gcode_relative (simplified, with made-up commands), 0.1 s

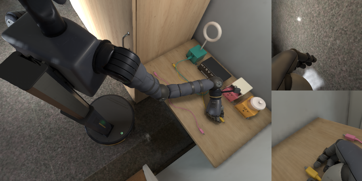R 221 -764 853, -9 -69 -72, -99 13 0, 12, tips 16 28 124, 15 66 125, 6 43 74, -10 40 66, -21 39 59. L 118 276 640, -63 11 -77, -56 -76 35, 96, tips 15 12 123, 21 -106 124, 4 -106 125, -13 -107 122, -28 -104 102. Base. Camera -152 -387 1648, 36 18 -92, 44 -90 0

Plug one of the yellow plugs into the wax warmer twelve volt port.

T1 G91 G1 X0.0 Y0.0 Z0.0 A0.0 B0.0 C0.0 S0.0
T1 M100 (thumb) 0.2 4.0 -2.1
T1 M100 (index) 0.2 -4.1 -2.1
